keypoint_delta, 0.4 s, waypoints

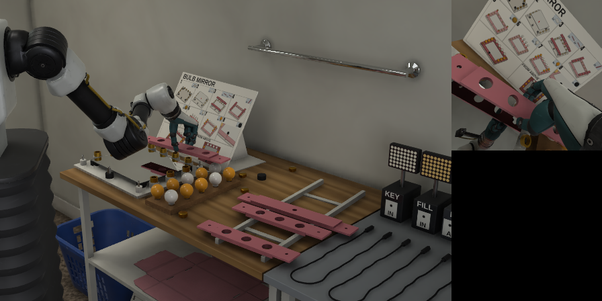R -151 686 1975, 0 100 0, 64 0 77, 43, tips 15 18 124, 24 77 125, 6 77 125, -10 43 56, -22 42 51. Base. Camera 779, 0 34 94, 100 1 0

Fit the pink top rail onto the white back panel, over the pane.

R501500500509499510490500488t504542484i498477494m499477492r500499500l501500500 B510499554
